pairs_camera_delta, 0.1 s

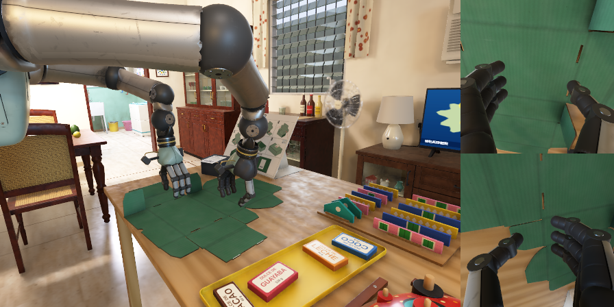R 15 128 803, -20 86 47, -64 -48 60, 39, tips 0 -30 145, 23 27 146, 0 27 146, -23 27 146. L -193 118 904, 11 98 17, -66 -6 75, 88, tips 0 54 145, 23 -53 147, 0 -52 147, -23 -52 147. Base. Camera 411, -4 -97 -25

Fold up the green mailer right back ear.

R: position x=+38 y=+7 z=-2 rotation rx=+8.2 ry=-1.9 rz=+7.3 grip=+1 thumb thumb_x=+0 thumb_y=+0 thumb_z=+0 index index_x=+0 index_y=+0 index_z=+1 middle middle_x=+0 middle_y=+0 middle_z=+0 ring ring_x=+0 ring_y=+0 ring_z=+0 | L: position x=+6 y=+19 z=+4 rotation rx=+3.7 ry=-0.8 rz=+2.8 grip=+20 thumb thumb_x=+0 thumb_y=+12 thumb_z=+0 index index_x=+0 index_y=-11 index_z=+0 middle middle_x=+0 middle_y=-11 middle_z=+0 ring ring_x=+0 ring_y=-11 ring_z=+0 | base forward=+0 left=+0 turn_left=+0.0
